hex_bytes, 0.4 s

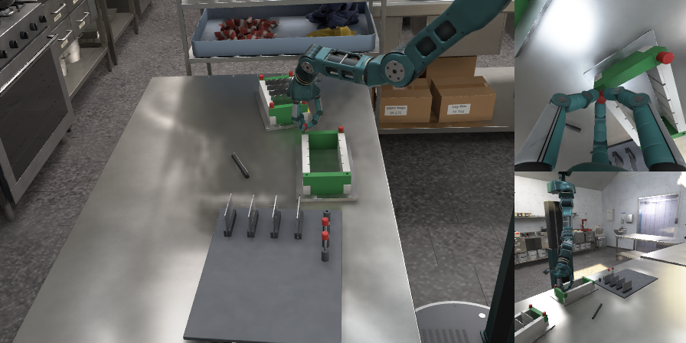R 88 852 1529, 1 100 -3, 41 -3 -91, 9, tips 0 -11 151, 12 7 151, -12 7 151. Base. Camera 953, -4 55 83, 100 6 0

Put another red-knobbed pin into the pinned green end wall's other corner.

80180088B800800800FFF8007ED80B800800800800800800800800800
